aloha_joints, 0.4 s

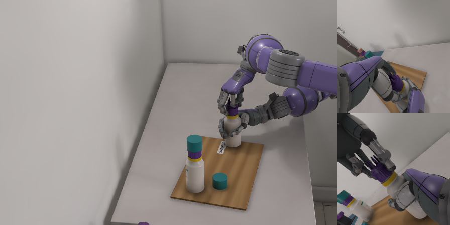R joints 57 28 -55 100 -11 -24 132, 569 52 81, 30 92 -24, 95 -30 0, 15, tips 15 29 122, 21 66 124, 4 52 124, -12 59 119. L joints 130 8 -106 84 74 -100 129, 560 18 162, 1 -1 -100, -58 -82 1, 54, tips 15 -12 124, 24 -81 125, 7 -81 125, -10 -40 66. Torso joints 400. Base. Camera 283 1551 1063, 27 -82 -51, -96 -29 -4
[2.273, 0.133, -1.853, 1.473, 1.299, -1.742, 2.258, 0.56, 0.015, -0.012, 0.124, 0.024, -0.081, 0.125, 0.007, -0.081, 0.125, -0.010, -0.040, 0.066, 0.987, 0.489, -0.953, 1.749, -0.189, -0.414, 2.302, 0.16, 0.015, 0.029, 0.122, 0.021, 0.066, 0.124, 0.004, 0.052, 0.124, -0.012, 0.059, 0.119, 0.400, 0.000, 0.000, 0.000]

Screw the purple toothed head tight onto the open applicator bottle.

[2.177, -0.035, -1.784, 1.064, 1.452, -1.993, 2.597, 0.56, 0.015, -0.012, 0.124, 0.024, -0.081, 0.125, 0.007, -0.080, 0.125, -0.010, -0.041, 0.065, 0.946, 0.455, -0.916, 1.760, -0.240, -0.462, 2.306, 0.00, 0.017, 0.044, 0.119, 0.020, 0.059, 0.123, 0.005, 0.049, 0.123, -0.012, 0.057, 0.119, 0.401, 0.000, 0.000, 0.000]
